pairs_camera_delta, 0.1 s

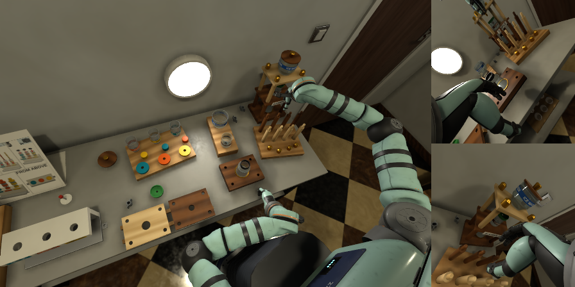R 312 -179 898, -7 50 86, 29 -82 50, 47, tips 13 10 104, 20 69 106, 5 69 105. L 196 242 824, -7 49 87, 19 86 -47, 60, tips 12 -3 105, 20 -75 105, 6 -76 106. Base. Camera 965, 7 -49 -87

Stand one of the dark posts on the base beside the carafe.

R: position x=+9 y=-1 z=+48 rotation rx=+0.0 ry=+4.2 rz=+7.4 grip=+1 thumb thumb_x=+0 thumb_y=-1 thumb_z=+0 index index_x=+0 index_y=+0 index_z=+0 middle middle_x=+0 middle_y=+0 middle_z=+0 | L: position x=+0 y=+0 z=+0 rotation rx=-0.2 ry=+0.0 rz=+0.0 grip=+1 thumb thumb_x=+0 thumb_y=+1 thumb_z=+0 index index_x=+0 index_y=+0 index_z=+0 middle middle_x=+0 middle_y=+0 middle_z=+0 | base forward=+0 left=+0 turn_left=+0.0
